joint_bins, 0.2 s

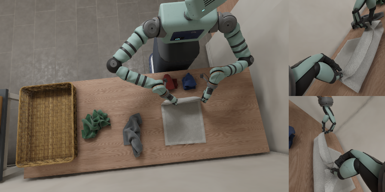R joints 73 69 -71 119 69 -41 43, 503 -109 114, 14 15 -98, 65 73 21, 1, tips 15 36 103, 18 49 105, 4 49 104. L joints 50 46 -41 125 56 -94 79, 502 99 113, 20 -7 -98, -92 33 -21, 0, tips 13 -35 103, 18 -48 105, 3 -46 104. Torso joints 212. Base. Camera 659 -306 1186, -20 1 -98, 9 100 -1

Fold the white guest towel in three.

131 126 125 123 134 126 124 0 128 128 128 128 128 128 128 128 128 131 128 128 122 134 129 125 0 128 128 128 128 128 128 128 128 128 128 128 128 128
